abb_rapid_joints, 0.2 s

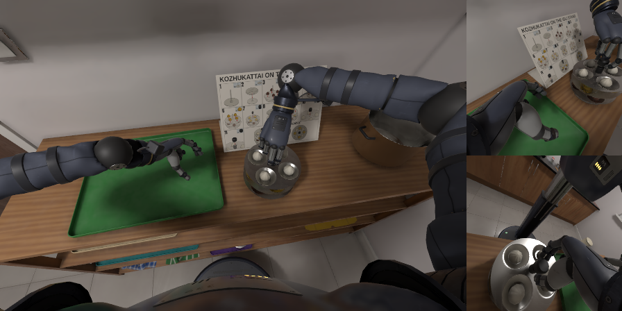R joints 87 36 -99 87 123 -90 -110, 452 -156 166, 0 0 -100, -92 38 0, 37, tips 15 21 125, 23 73 126, 6 73 126, -10 40 66, -22 39 59. L joints 70 62 -93 125 52 -34 68, 441 104 151, -15 -48 -86, -95 31 0, 76, tips 15 -1 124, 24 -92 125, 6 -92 125, -10 -40 66, -21 -39 60. Torso joints 803. Base. Head -3 55. Camera 122 -4 643, 57 -3 -82, -6 -100 0
T_ROB_R: MoveAbsJ [86.7,36.5,-99.5,86.8,123.3,-90.5,-110.4], vmax, fine, tool0;
T_ROB_R: g_MoveTo 37.0;
T_ROB_R: Set_thumb [15.1,20.7,124.7];
T_ROB_R: Set_index [23.3,72.5,125.7];
T_ROB_R: Set_middle [6.5,72.9,125.5];
T_ROB_R: Set_ring [-9.8,40.3,66.1];
T_ROB_R: Set_little [-21.6,39.2,59.3];
T_ROB_L: MoveAbsJ [69.8,62.1,-93.4,124.8,52.1,-33.8,68.2], vmax, fine, tool0;
T_ROB_L: g_MoveTo 76.1;
T_ROB_L: Set_thumb [15.0,-0.9,124.5];
T_ROB_L: Set_index [24.1,-92.0,125.2];
T_ROB_L: Set_middle [6.4,-92.0,125.4];
T_ROB_L: Set_ring [-9.9,-40.5,65.8];
T_ROB_L: Set_little [-21.1,-39.2,59.8];
Set_torso [802.5];
Set_base [0.0,0.0,0.0];
Set_head [-3.4,55.0];

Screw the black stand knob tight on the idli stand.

T_ROB_R: MoveAbsJ [86.6,37.0,-99.5,87.1,123.3,-89.7,-108.7], vmax, fine, tool0;
T_ROB_R: g_MoveTo 25.7;
T_ROB_R: Set_thumb [15.1,26.7,124.7];
T_ROB_R: Set_index [23.3,66.5,125.7];
T_ROB_R: Set_middle [6.5,67.9,125.5];
T_ROB_R: Set_ring [-9.9,40.5,66.2];
T_ROB_R: Set_little [-21.4,39.2,59.3];
T_ROB_L: MoveAbsJ [69.8,62.1,-93.4,124.8,52.0,-33.9,68.3], vmax, fine, tool0;
T_ROB_L: g_MoveTo 76.2;
T_ROB_L: Set_middle [6.4,-92.2,125.4];
T_ROB_L: Set_ring [-9.9,-40.4,65.8];
T_ROB_L: Set_little [-20.8,-39.3,59.8];
Set_base [0.0,0.1,0.0];
